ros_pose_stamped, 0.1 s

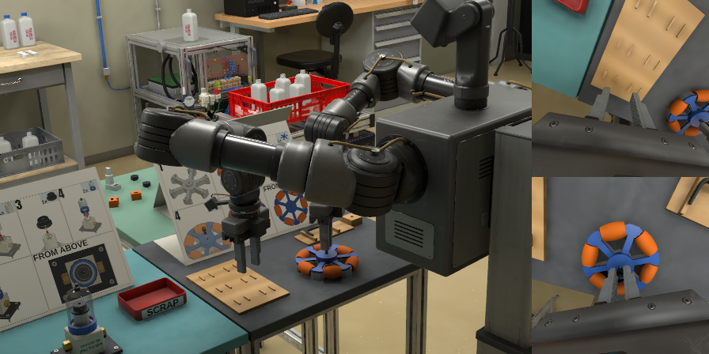R 425 32 904, 0 0 -100, 49 -87 0, 12. L 429 266 931, 0 0 -100, 20 -98 0, 37. Base. Camera -805 1187 1697, 73 -58 -34, -64 -77 -5
right_pose: {position: {x: 0.4252, y: 0.0315, z: 0.9035}, orientation: {x: -0.967, y: -0.254, z: 0.001, w: 0.000}}
right_gripper: {position: 0.0124}
left_pose: {position: {x: 0.4293, y: 0.2657, z: 0.9315}, orientation: {x: -0.995, y: -0.098, z: 0.001, w: 0.001}}
left_gripper: {position: 0.0366}
base: {forward: 0.0000, left: 0.0000, turn_left: 0.000}

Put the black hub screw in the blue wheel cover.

right_pose: {position: {x: 0.4254, y: 0.0316, z: 0.8958}, orientation: {x: -0.967, y: -0.254, z: 0.000, w: 0.000}}
right_gripper: {position: 0.0024}
